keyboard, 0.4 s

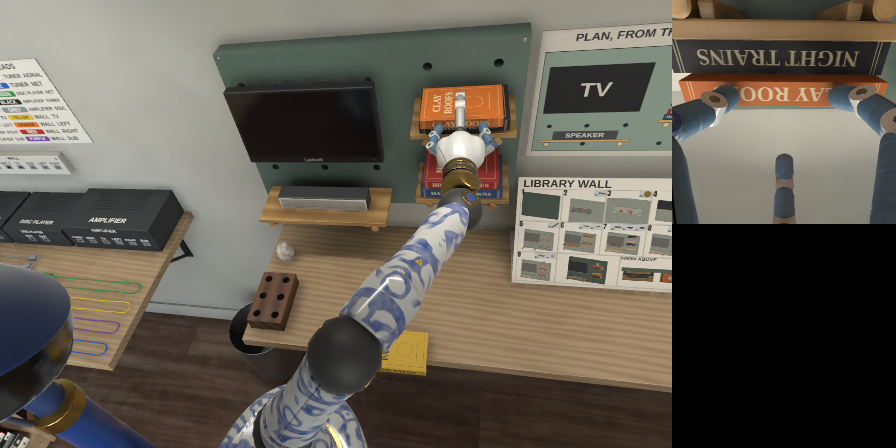R 141 606 802, 18 1 98, -86 -49 16, 80, tips 0 -48 146, 42 24 146, -41 24 147. Base. Camera 1186, -13 73 67, 98 18 0

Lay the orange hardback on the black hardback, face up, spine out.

> d2 r1 w11
